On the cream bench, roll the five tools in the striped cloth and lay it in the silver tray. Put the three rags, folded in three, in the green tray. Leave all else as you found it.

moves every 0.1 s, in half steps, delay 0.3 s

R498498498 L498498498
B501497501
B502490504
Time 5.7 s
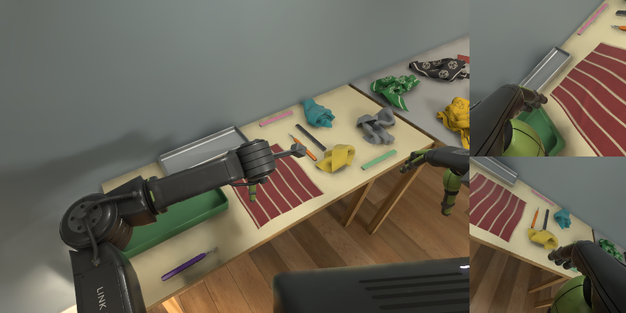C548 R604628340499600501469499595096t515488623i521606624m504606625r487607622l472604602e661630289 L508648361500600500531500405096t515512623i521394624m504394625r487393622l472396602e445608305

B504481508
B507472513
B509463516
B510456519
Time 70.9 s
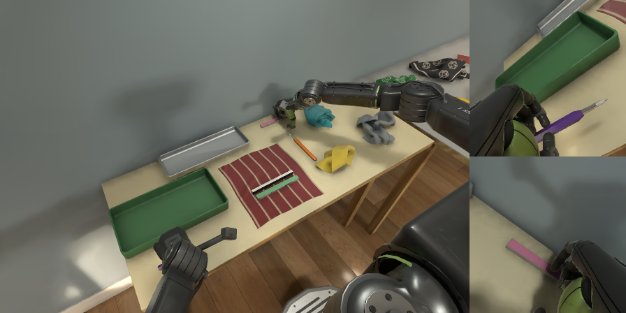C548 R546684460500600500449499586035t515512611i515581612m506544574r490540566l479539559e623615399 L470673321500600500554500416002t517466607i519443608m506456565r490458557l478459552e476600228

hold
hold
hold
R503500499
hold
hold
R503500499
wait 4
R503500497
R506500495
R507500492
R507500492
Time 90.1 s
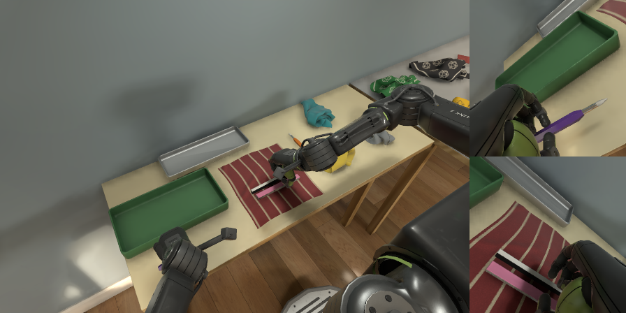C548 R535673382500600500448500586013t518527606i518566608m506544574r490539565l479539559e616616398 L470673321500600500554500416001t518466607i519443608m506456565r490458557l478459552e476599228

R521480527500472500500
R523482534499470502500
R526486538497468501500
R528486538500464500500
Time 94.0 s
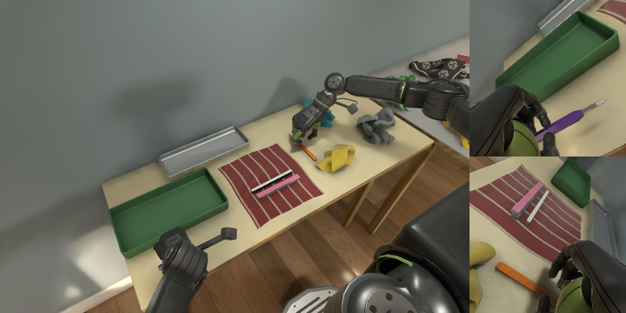C548 R561680429500600500413500451014t518526606i518567608m506544574r490540566l479539559e640616401 L470673321500600500554500416001t518466607i519443608m506456565r490458557l478459552e476599228

R501520498
R503520499
R503516499
R502510501
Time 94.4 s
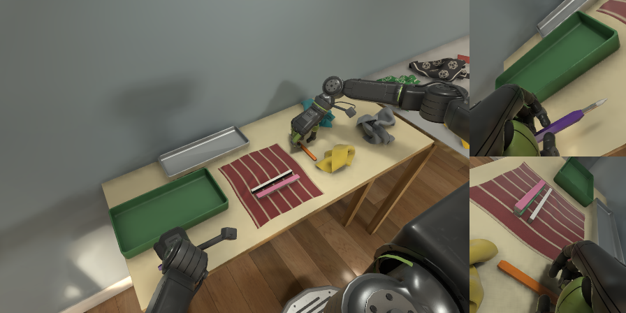C548 R561684428500600500413500450014t518526606i518567608m506544574r490540566l479539559e638617401 L470673321500600500554500416001t518466607i519443608m506456565r490458557l478459552e476599228

hold
R503500499
hold
hold
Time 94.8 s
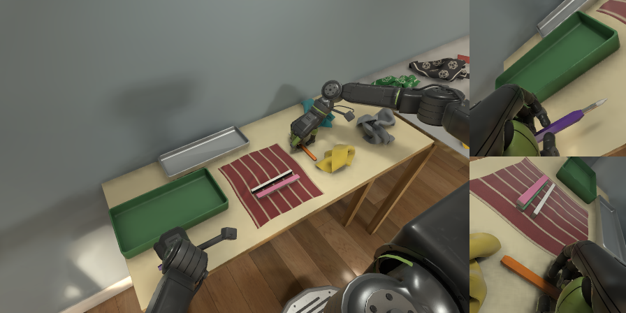C548 R561687428500600500413500451014t518526606i518567608m506544574r490540566l479539559e637619400 L470673321500600500554500416001t518466607i519443608m506456565r490458557l478459552e476599228

hold
R503500499
hold
R503500499
R503502499
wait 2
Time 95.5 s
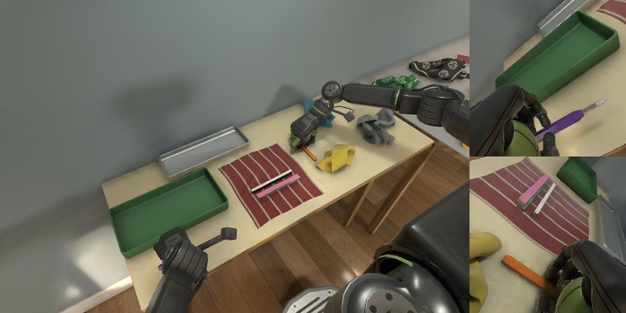C548 R561688428500600500413500450014t518526606i518567608m506544574r490540566l479539559e637620400 L470673321500600500554500416001t518466607i519443608m506456565r490458557l478459552e476599228

R503500499
R503502499
hold
R502500501
Ri499501500
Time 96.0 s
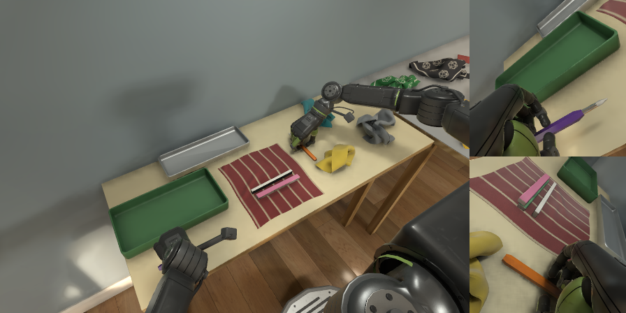C548 R561688428500600500413500450014t518526606i518567608m506544574r490540566l479539559e637620400 L470673321500600500554500416001t518466607i519443608m506456565r490458557l478459552e476599228

hold
hold
R503500499
hold
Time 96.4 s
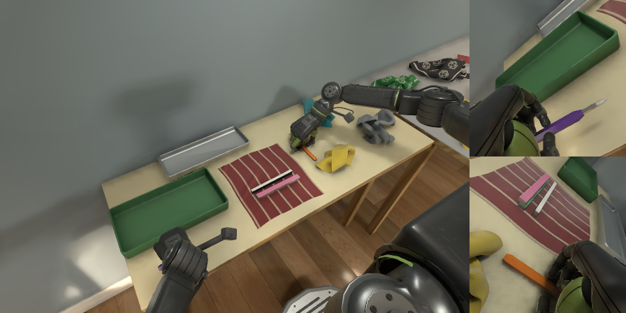C548 R561689428500600500413500450014t518526606i517567607m506544574r490540566l479539559e637620400 L470673321500600500554500416001t518466607i519443608m506456565r490458557l478459552e476599228

Rt499500500
Ri499501501
R503502499t499500501
hold
R503500499i499502501
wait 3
Rt501500500
hold
hold
Rt501505500i501496500
hold
Rt500504500i500495500
Ri500495500
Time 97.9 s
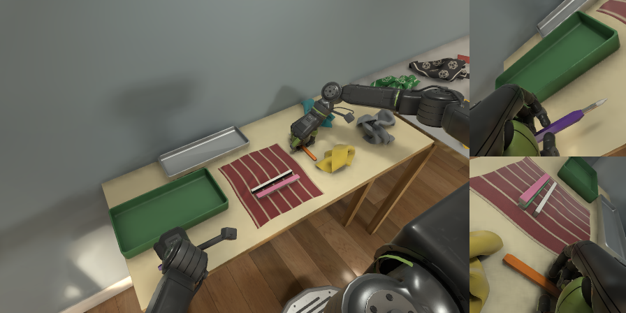C548 R561689428500600500413500450014t517526606i517568608m506544574r490540566l479539559e637620400 L470673321500600500554500416001t518466607i519443608m506456565r490458557l478459552e476599228

Ri500495500
Rt500497500i501495500
Ri501495500
Ri501496500
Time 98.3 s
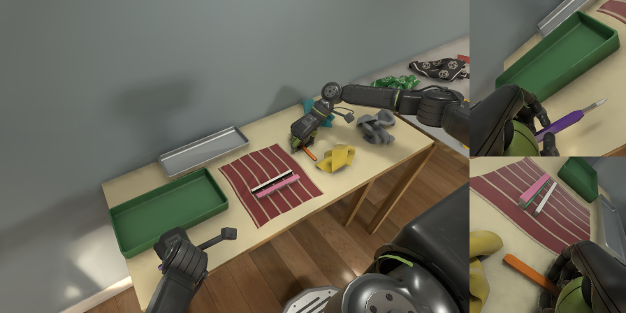C548 R561689428500600500413500450007t518531606i518562608m506544574r490540566l479539559e637620400 L470673321500600500554500416001t518466607i519443608m506456565r490458557l478459552e476599228

R502500501i500496500
Ri500496500
Ri500496500
Rt500502500i500500499
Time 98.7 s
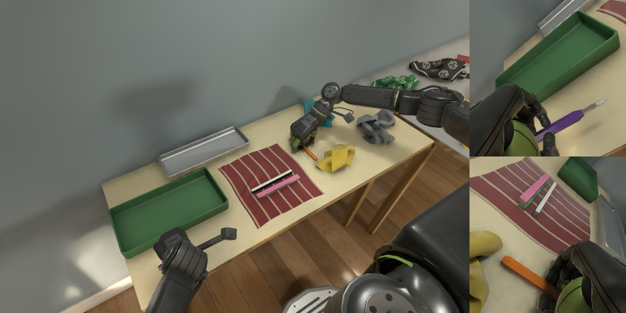C548 R561689428500600500413500450007t518529606i519556607m506544574r490540566l479539559e637620400 L470673321500600500554500416001t518466607i519443608m506456565r490458557l478459552e476599228

Rt500505499i500499499m500500497r500500498l500501498
Rr500500497l501500497
Ri501496499m500500497l501500497
Rm500500497r500500497l501500497
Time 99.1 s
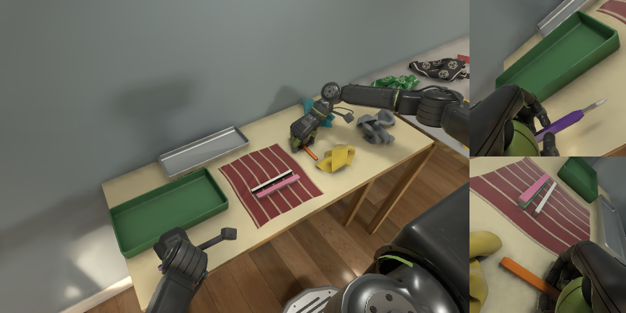C548 R561689428500600500413500450005t518529606i519555607m507544574r490540566l479539559e637620400 L470673321500600500554500416001t518466607i519443608m506456565r490458557l478459552e476599228

Rm500500497r500500497
Rm500500497l500500498
Rm500500497r500501497l500501498
R503498499
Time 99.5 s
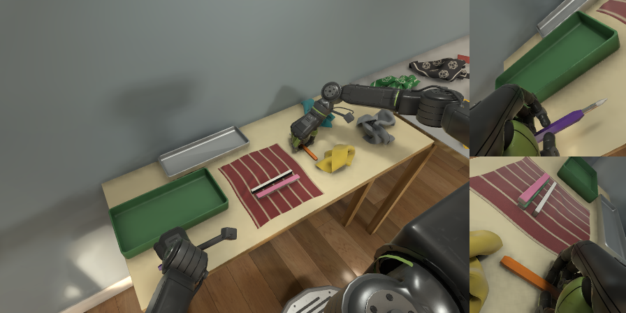C548 R561689428500600500413500451003t518531606i519555608m507544570r491540562l479539555e637620400 L470673321500600500554500416001t518466607i519443608m506456565r490458557l478459552e476599228

R503490499m500500497
R503482499r499501499l500501499
R503478499
R503478499
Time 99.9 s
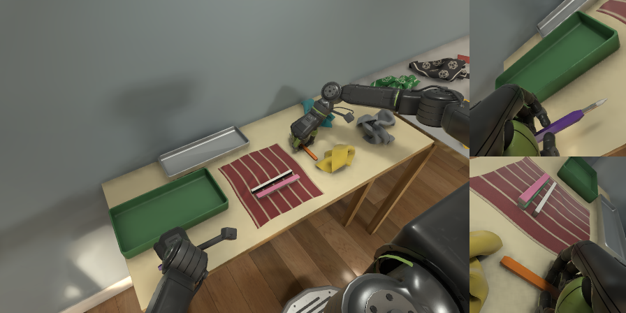C548 R561689428500600500413500450003t518531606i519555608m507544566r491541559l479540553e637620400 L470673321500600500554500416001t518466607i519443608m506456565r490458557l478459552e476599228

R503478499
R500482500
hold
hold
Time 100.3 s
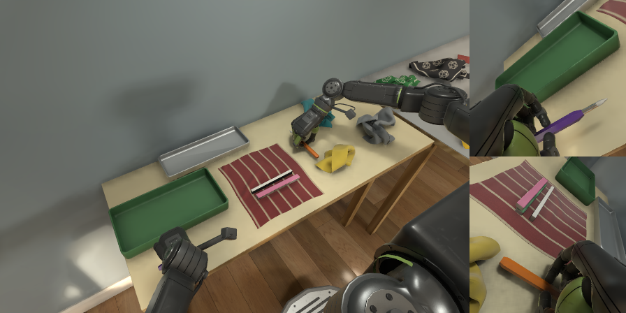C548 R561685428500600500413500450003t518531606i519555608m507544565r490541558l479541552e638619400 L470673321500600500554500416001t518466607i519443608m506456565r490458557l478459552e476599228

hold
R506482500499504502500 L509494505
R508462500500508500500 L517488514
R511442504502514501500 L526482523
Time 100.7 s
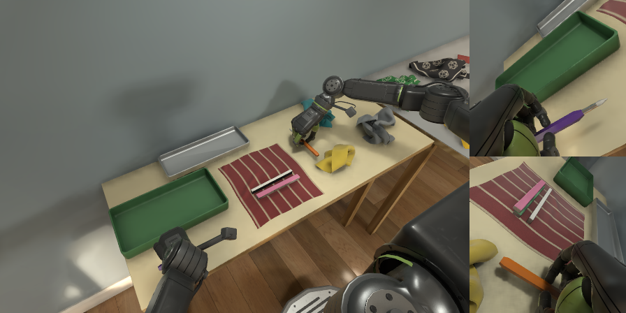C548 R561683428500600500413500451003t518531606i519555608m507544565r490541558l479541552e639618400 L470673321500600500554500416001t518466607i519443608m506456565r490458557l478459552e476599228

R513434504500518500500 L533480529
R513442504500524500500 L540476538t500495498i500504498
R513458504500530500500e537470501 L546474546500502500500
R515472500500532500500 L550480549
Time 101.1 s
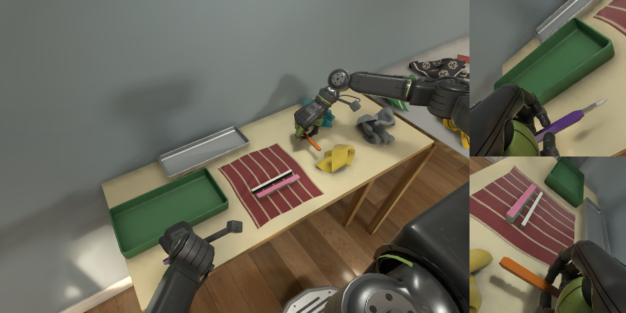C548 R562674429500600500409500458003t518531606i519555608m507544565r490541558l479541552e643615401 L474670325500600500554500416001t518466607i519443608m506456565r490458557l478459552e474599231

R516478497498532499500 L550488547
R516484495500534500500 L552494548
R517486493500534500500 L551496550
R518486489500534500500 L550498554
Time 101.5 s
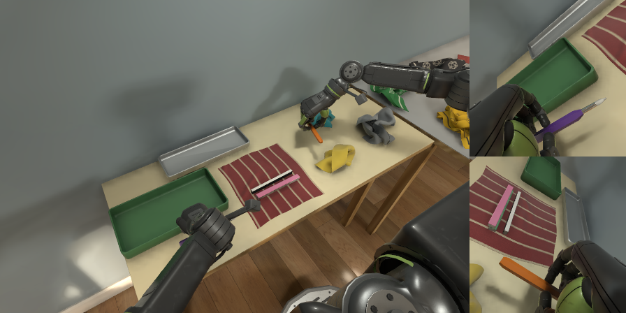C548 R565666429500600500402500479003t518531606i519555608m507544565r490541558l479541552e652608401 L483666335500600500553500415001t517466607i518443608m506456565r490458557l478459552e469597243

R519488487501536498500e522492496 L550498554e495492597
R519490485500536500500e527478494 L552498554
R517490485500536500500 L550498554
R516490484500536500500 L552498554502502501500
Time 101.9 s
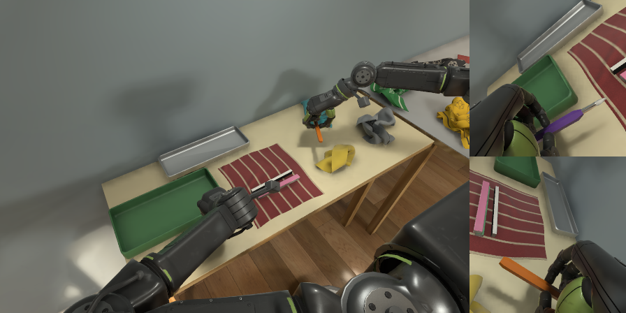C548 R568663428500600500400500505003t518531606i519555608m507544565r490541558l479541552e660605400 L494666346500600500553500415001t517466607i518443608m506456565r490458557l478459552e465597261

R514496483500536500500 L550498554
R513496485500536500500 L548496553
R511496485500534500500 L546498552
R511498487500534500500 L547498550
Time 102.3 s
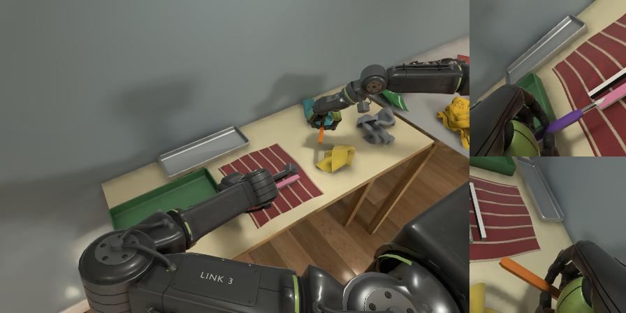C548 R572661425499600500405499531003t518531606i519555608m507544565r490541558l479541552e667601398 L506666359500600500552500415001t517466607i518443608m506456565r490458557l478459552e466596282

R509498486499536497500 L546498548
R507498485499536497500 L543498545
R507498485500534500500 L539502542
R507498485500534500500 L536516539
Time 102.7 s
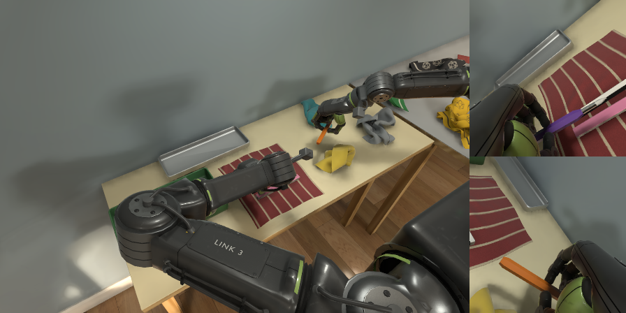C548 R574661422499600500414499552003t518531606i519555608m507544565r490541558l479541552e670600397 L515666369500600500552500415001t517466607i518443608m506456565r490458557l478459552e471597299

R507498485500534500500 L535530534
R506498487500530500500 L529540528
R506496489501524498500e490496505 L523542522
R503496490501518498500 L516532516
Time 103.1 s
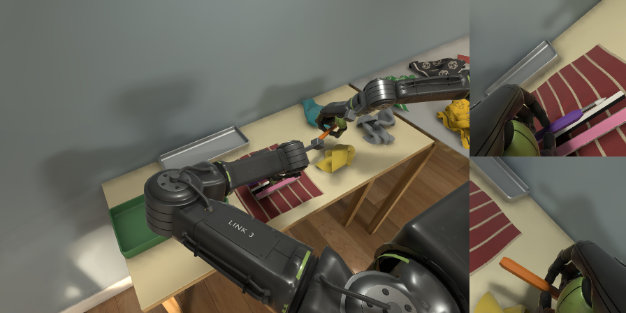C548 R576661419499600500434500575003t518531606i519555608m507544565r490541558l479541552e669601397 L525669380500600500552500415001t517466607i518443608m506456565r490458557l478459552e478599311

R500498492500512500500 L510522507
R500498494500506500500 L503510503
L500502500
Ri501495497m500501500r500501499
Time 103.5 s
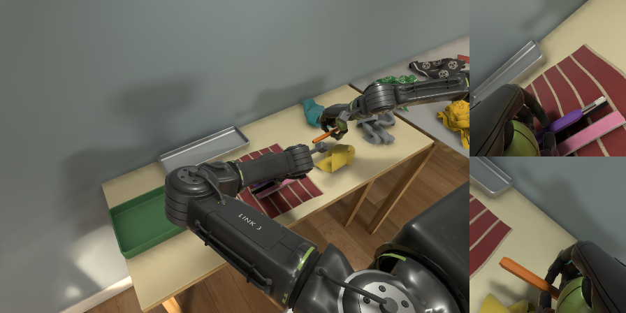C548 R577661417499600500447500585003t518531606i519555608m507544565r490541558l479541552e667601398 L529677385500600500552500415001t517466607i518443608m506456565r490458557l478459552e484605318

hold
hold
hold
R499498497 L499498496
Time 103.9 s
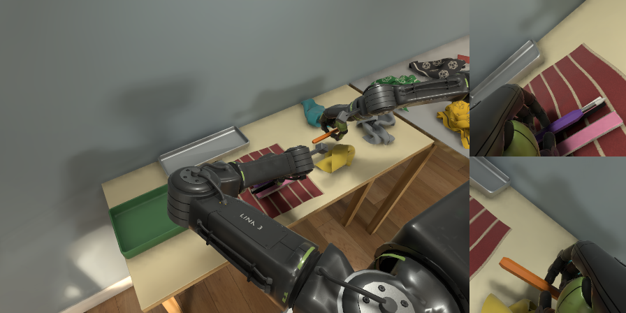C548 R577661417499600500448500586004t518531606i519555608m507544565r490542558l479541552e667602398 L530678386500600500552500415001t517466607i518443608m506456565r490458557l478459552e484606319

R497498497 L497498495
hold
hold
hold
L499500497
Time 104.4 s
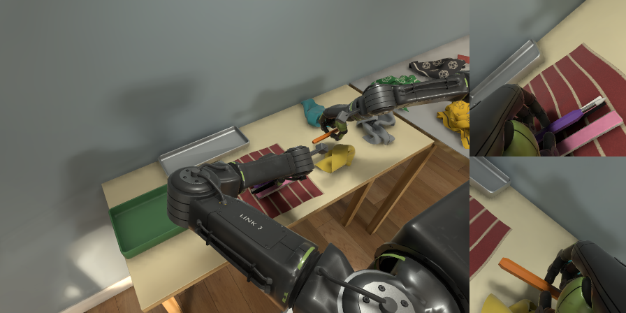C548 R577661417499600500448500586004t518531606i520555608m507545565r490542557l479541552e666602398 L530678386500600500552500415001t517466607i518443608m506456565r490458557l478459552e484606319

L499502497
L499504496
L499506496499500502500
L499508496
L499508496
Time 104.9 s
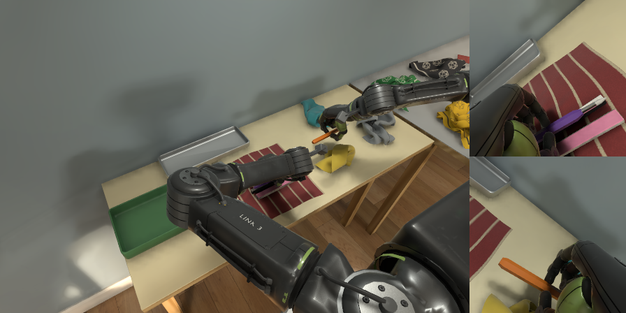C548 R576661417499600500448500586004t518531606i520555608m507545565r490542557l479541552e666602398 L529678385500600500552500415001t517466607i518443608m506456565r490458557l478459552e484606319

L501506496
hold
L499500496
hold
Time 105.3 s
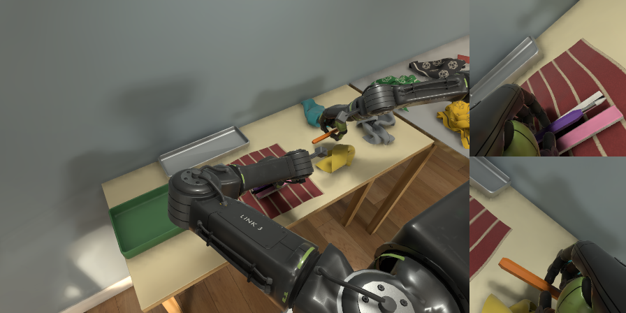C548 R576661417500600500448500586004t518531606i520555608m507545565r490542557l479541552e666602398 L529681385499600500552500415001t517466607i518443608m506456565r490458557l478459552e484607319

hold
L501498498
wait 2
Lt500498499i500503498
Lt499500500i500501500
Lt500502500i500498500
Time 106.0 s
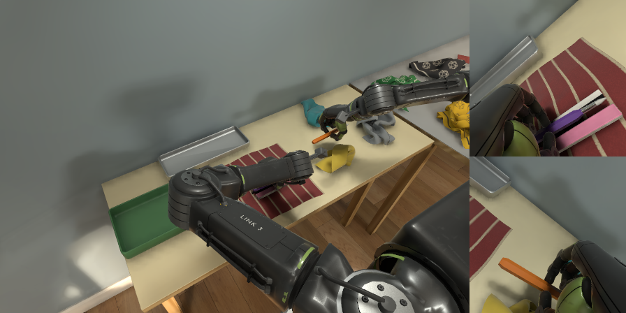C548 R576661417500600500448500586004t518531606i520555608m507545565r490542557l479541552e666602398 L529681385499600500552500415001t517466607i518443608m506456565r490458557l478459552e485608319

Lt500504500i499495500
Lt500506500i499492499m500500502r500500502l500500502
Lt500503500i499494500m500501505
Li500497500m500500506r500502506l501503503
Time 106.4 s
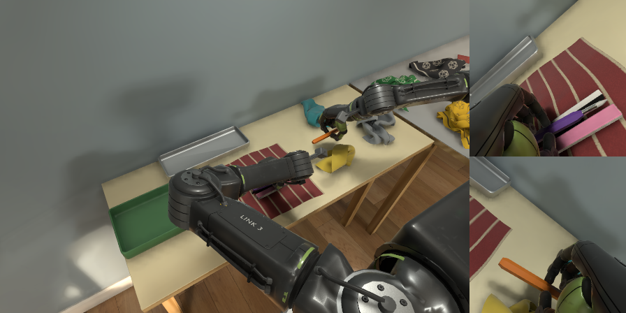C548 R576661417500600500448500586004t518531606i520555608m507545565r490542557l479541552e666602398 L529681385499600500552500415002t517467607i518443609m506456565r490458557l478459552e485608319

Lm500500506r500500504l501502503
Lm500500505r500499504l500500503
Lr500500502l500500503
Lr500500502
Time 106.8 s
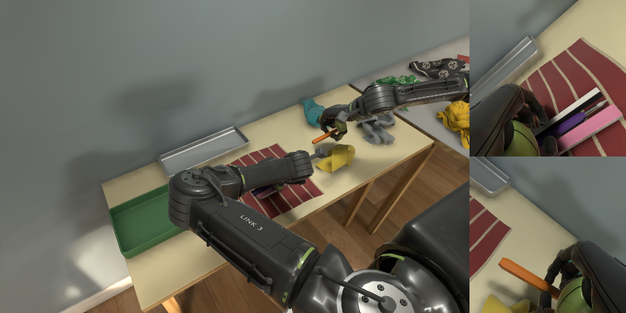C548 R576661417500600500448500586004t518531606i520555608m507545565r490542557l479541552e666602398 L529681385499600500552500415010t517471607i517435608m506456569r490459560l478460554e485608319

Ll500500502
Lr500501501l501500501
L499492497r500501501
R499498496 L499480497
R497498495 L497466497501500498500e496476499
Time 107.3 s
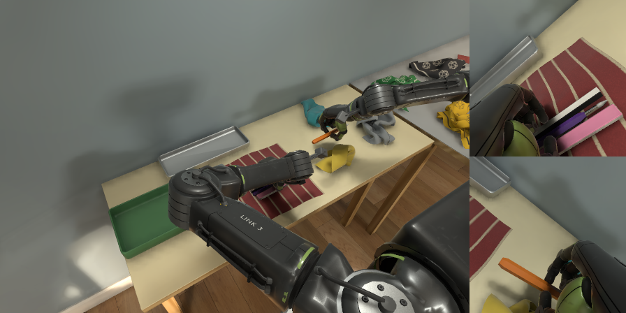C548 R576661417500600500448500586004t518531606i520555608m507545565r490542557l479541552e666602398 L529681385499600500552500415010t517471607i518435608m506457574r490459565l478461559e485608319

R495498494503502499500 L495456496
R492498491 L492452491499502497500
R487498488 L485454487
R481498486 L476460476
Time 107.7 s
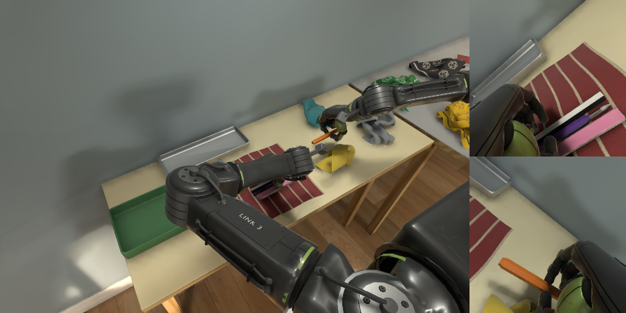C548 R576661417500600500448500586004t518531606i520555608m507545565r490542557l479541552e666602398 L529676385500600500552500415010t517471607i518435608m506457574r490460566l479461559e484605318

R478498483 L464464461
R475498480 L454468448
R469500478 L446474439
R466500475 L445478436
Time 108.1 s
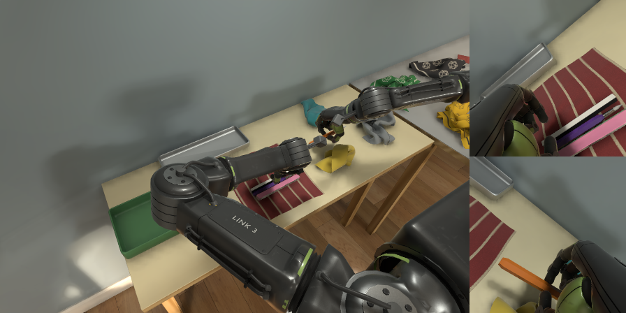C548 R573661415500600501449499586004t518531606i520555608m507545565r490542557l479541552e663602399 L525667381501600500551499414010t517471607i518435608m506457574r490460566l479461559e480599314

R462500473 L445484436
R460500473e455502509 L447490441
R459502470e451502508 L452494445
R454502467e441502507 L454496448
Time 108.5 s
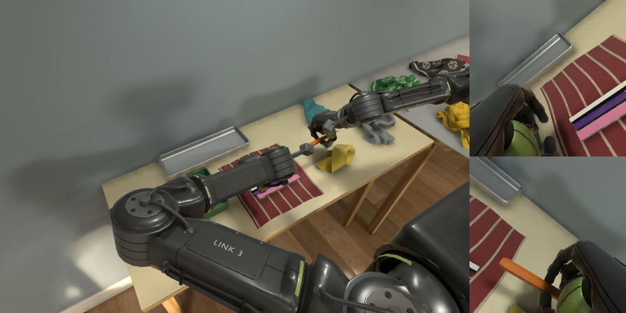C548 R566662410500600501449499586004t518531606i520555608m507545565r490542557l479541552e656604401 L513662368501600500551500414010t517471607i518435608m506457574r490460566l479461559e471595298

R445504462t501502499 L454498446
R440504458 L454498446
R435508454 L454498448
R437510455 L460498454
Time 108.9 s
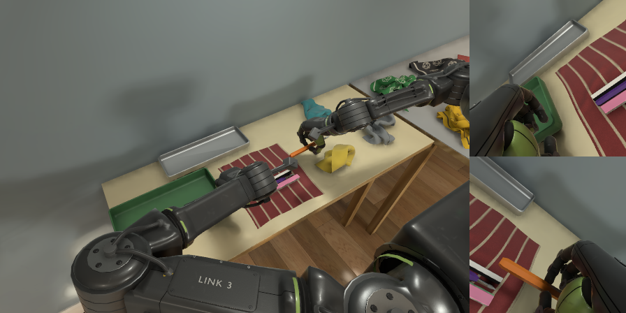C548 R556663403500600501449499586004t518531607i520555608m507545565r490542557l479541552e645604403 L502661356501600500551499414010t517471607i518435608m506457574r490460566l479461559e466594280

R440512456e426508489 L466498460
R447516462 L477498472
R453522469 L486498483
R466530475 L494498492
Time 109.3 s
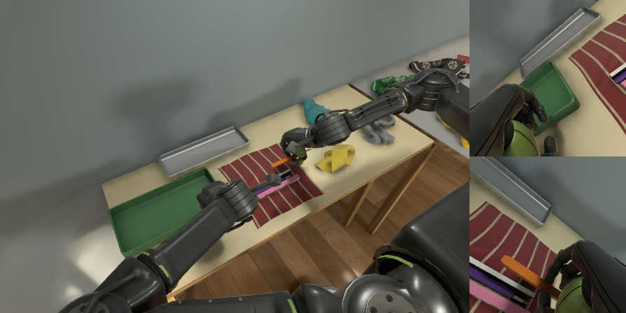C548 R542665393500600501449500586004t519531607i520555608m507545565r490542557l479541552e628608402 L492661345501600500551499414010t517471607i518435608m506457574r490460566l479461559e465595262

R476538482 L499498497
R485538489
R490530491
R495518494
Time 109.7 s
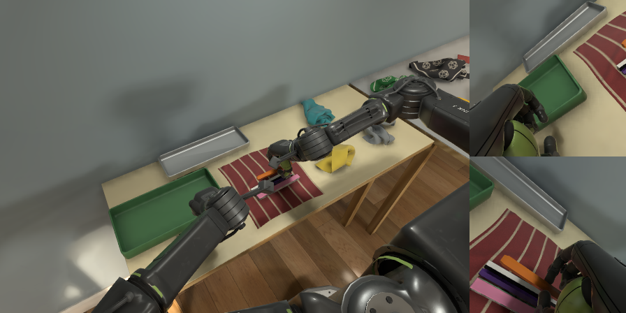C548 R532671387500600501449500586004t519531607i520555608m507545565r490542557l479541552e615611398 L489661342501600500551499414010t517471607i518435608m506457574r490460566l479461559e466596254

R499506497
hold
hold
hold
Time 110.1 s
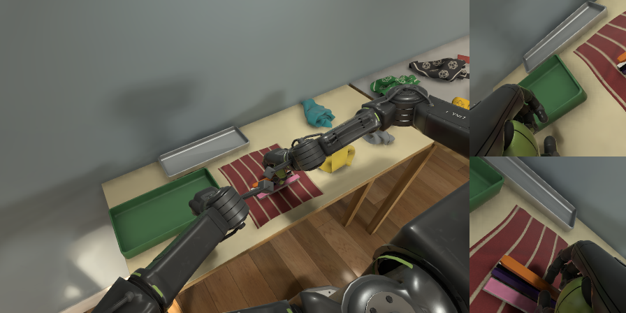C548 R530677385500600501449499586004t519531607i520555608m507545565r490542557l479541552e612615396 L489661342501600499551499414010t517471607i518435608m506457574r490460566l479461559e466596254

hold
R504498501 L504498501
R506498502
L504498499
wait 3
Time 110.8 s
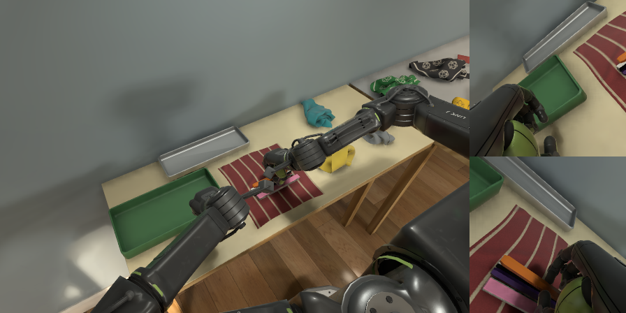C548 R530677386500600501449499586004t519531607i520555608m507545565r490542557l479541552e612616396 L489661342501600499551499414010t517471607i518435608m506457574r490460566l479461559e466596255

R503500499
R503504499498498499500
R503508497
R505510497499498502500
R505512497499496502500e504498501
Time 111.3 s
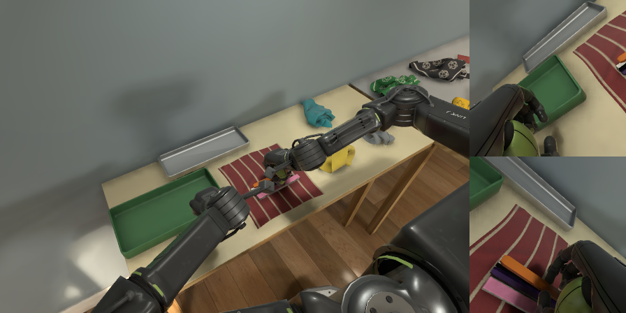C548 R530678385500600501449499586004t519531607i520555608m507545565r490542557l479541552e612616396 L490661342501600499551499414010t517471607i518435608m506457574r490460566l479461559e466596255

R505512497500496500500
R503510499
R503506499500498500500
R503502499
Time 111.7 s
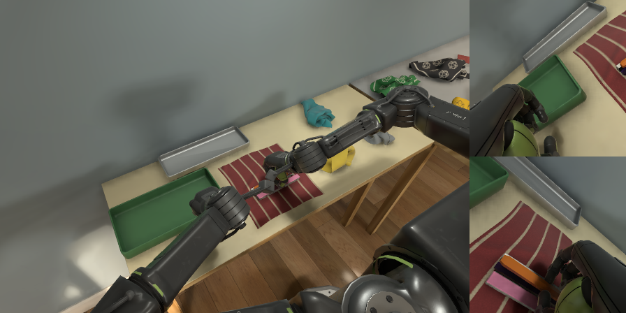C548 R531680385500600500447500585004t519531607i520555608m507545565r490542557l479541552e613616397 L490661342501600499551499414010t517471607i518435608m506457574r490460566l479461559e466596255

hold
hold
hold
Rt500501499i500498499
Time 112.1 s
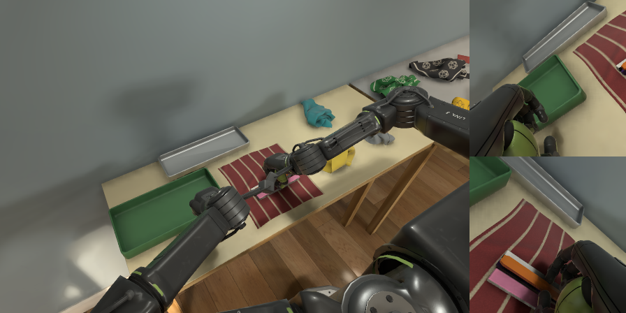C548 R531682385500600500446500584004t519531607i520555608m507545565r490542557l479541552e613617396 L489661342501600499551499414010t517471607i518435608m506457574r490460566l479461559e466596255

Rt500499500i500499500
Rt500498500i500502500
Rt500495501i500504500
Rt499495500i499509499m500499502r500500502l500500502
Rt499499500m500499505l500499502
Rt499502499m500499507r500498506l501497503
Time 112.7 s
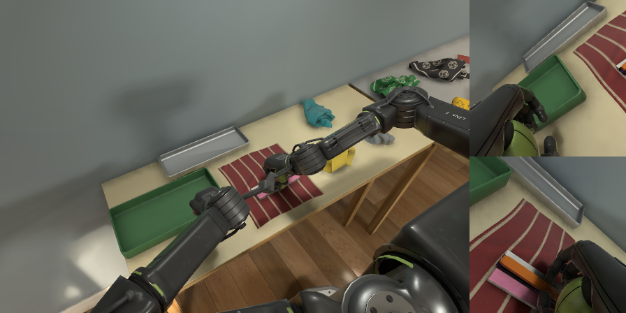C548 R531682385500600500446500584005t519530607i520556608m507545565r490542557l479541552e613617396 L490661342501600499551499414010t517471607i518435608m506457574r490460566l479461559e466596255

Ri499501500m500500506r500499505l501498503
Rm500500504r500500504l501499503
Rm500500503r500500502l500500502
Rr500500502l500500502
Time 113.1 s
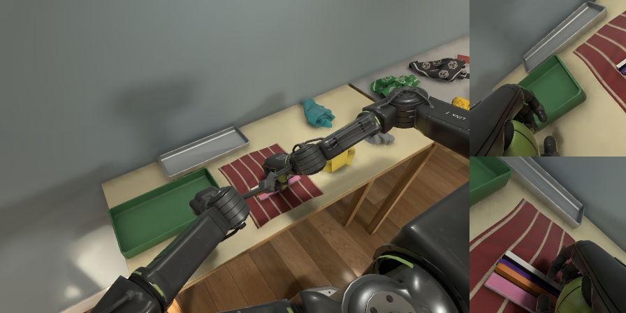C548 R531682385500600500446500584012t518527607i519564607m507544569r490541560l479540554e613617396 L490661342501600499551499414010t517471607i518435608m506457574r490460566l479461559e466596255

hold
Rt500501500r500500502l500500501
R504492499l500501501
R504480499500502500500
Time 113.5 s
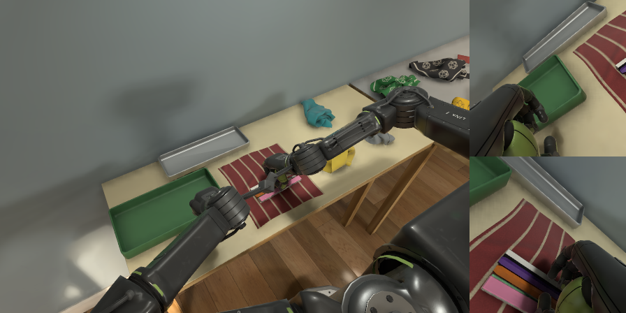C548 R531682385500600500446500584010t518529607i518564607m507544574r490541565l479539558e613617396 L490661342501600499551499414010t517471607i518435608m506457574r490460566l479461559e466596255

R504466499
R506456500500504500500
R510452501500504500500
R516454501
R525458500500502500500
